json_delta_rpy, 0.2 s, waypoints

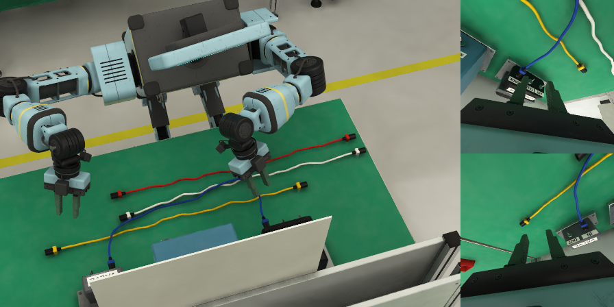R 561 -466 133, 41 -23 -88, 49 87 0, 36. L 640 62 134, 42 23 -88, -48 88 0, 36. Base. Camera 1546 -333 1712, -54 18 -82, 30 95 1

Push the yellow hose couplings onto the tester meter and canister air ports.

{"right": {"position": {"x": 0.9, "y": 0.8, "z": -0.7}, "rotation": {"roll": -0.4, "pitch": 0.1, "yaw": 0.9}}, "left": {"position": {"x": 0.9, "y": 0.7, "z": -0.6}, "rotation": {"roll": 0.0, "pitch": 0.2, "yaw": -0.9}}, "base": {"forward": 7.0, "left": -7.6, "turn_left": 8.0}}
